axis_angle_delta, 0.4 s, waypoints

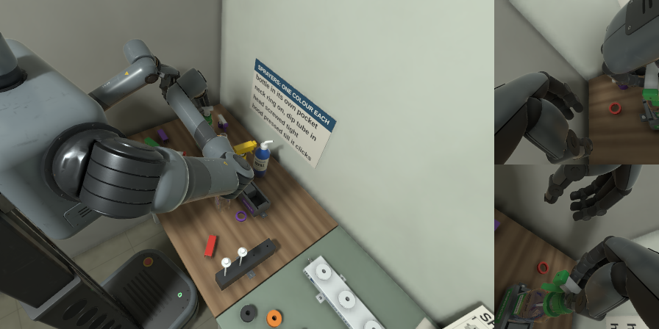R 567 133 226, 24 -14 -96, 55 84 2, 12, tips 17 32 123, 25 60 124, 6 61 124, -13 57 121. L 532 253 254, 0 1 -100, -98 -18 -1, 39, tips 17 -19 123, 26 -75 125, 6 -74 125, -15 -75 121. Base. Camera -6 -488 907, 54 35 -77, 63 -77 9

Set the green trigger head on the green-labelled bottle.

right position: 0.5 0.5 -0.1; rotation: 0.00 0.00 -1.00 17.3; gripper: 0.0; thumb: 0.1 2.0 -0.7; index: -0.1 -1.1 -0.4; middle: 0.0 -0.6 -0.2; ring: 0.0 -0.2 -0.1
left position: 0.0 0.0 0.0; rotation: -0.68 -0.72 0.12 0.3; gripper: 3.9; thumb: 0.0 0.0 0.0; index: 0.0 0.0 0.0; middle: 0.0 0.0 0.0; ring: -0.1 -0.1 0.0
base: 0.0 0.0 0.0
